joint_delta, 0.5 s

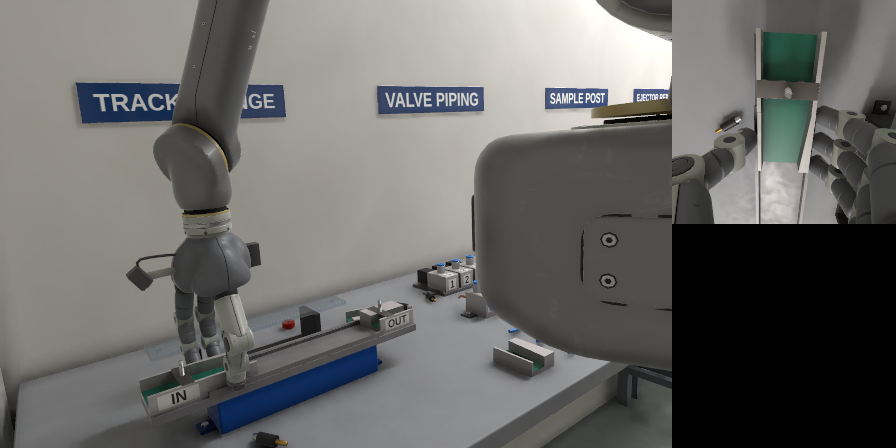R joints 16 46 11 112 -27 28 29, 551 -61 87, 0 -1 -100, 90 -44 0, 58, tips 0 -41 176, 30 40 178, 0 40 178, -30 40 178. Torso joints 899. Base. Camera 111 346 361, 51 -84 -17, -86 -51 -7

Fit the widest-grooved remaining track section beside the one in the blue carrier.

R518482508504500518478507t500496500i500504500m500504500r500503500 B500500500
